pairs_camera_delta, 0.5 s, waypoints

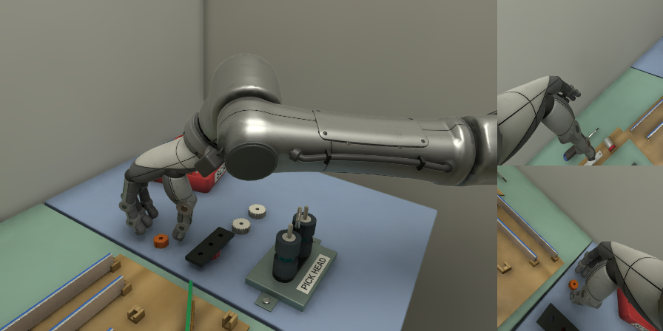R -125 87 538, -7 88 48, -94 -22 26, 38, tips 14 24 134, 25 77 135, 6 78 135, -11 78 132. L -334 15 185, -5 88 47, 74 35 -58, 104, tips 9 10 133, 25 -112 135, 6 -113 135, -11 -113 131. Base. Camera 1220, 5 -88 -48

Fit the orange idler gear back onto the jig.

R: position x=+0 y=+14 z=+7 grip=-27 thumb thumb_x=+3 thumb_y=+14 thumb_z=+0 index index_x=+0 index_y=-15 index_z=+0 middle middle_x=+0 middle_y=-16 middle_z=+0 ring ring_x=+0 ring_y=-16 ring_z=+0 | L: position x=+0 y=+0 z=+0
